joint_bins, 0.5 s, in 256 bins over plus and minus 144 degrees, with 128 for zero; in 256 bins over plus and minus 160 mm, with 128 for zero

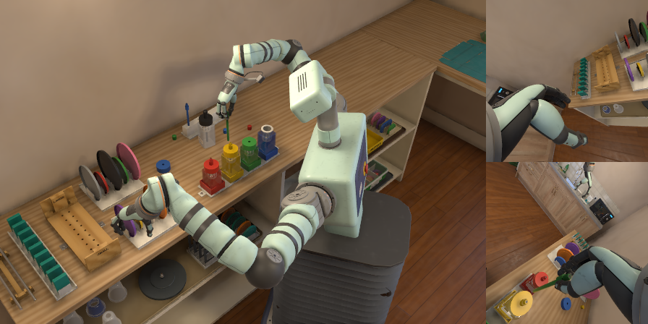R joints 95 74 -47 118 135 -86 31, 428 -114 308, 0 0 -100, 41 91 0, 8, tips 13 28 104, 20 47 105, 6 49 105. L joints 78 109 -42 99 124 -92 53, 485 460 342, 0 0 -100, -99 -14 0, 60, tips 13 -3 104, 20 -75 105, 6 -76 105. Torso joints 187. Base. Camera -23 1183 1361, 21 -70 -68, -96 -29 0

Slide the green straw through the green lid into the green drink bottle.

133 118 124 132 119 131 139 0 128 128 128 128 128 128 128 128 128 128 128 128 128 128 128 128 191 128 128 128 128 128 128 128 128 128 128 128 128 128
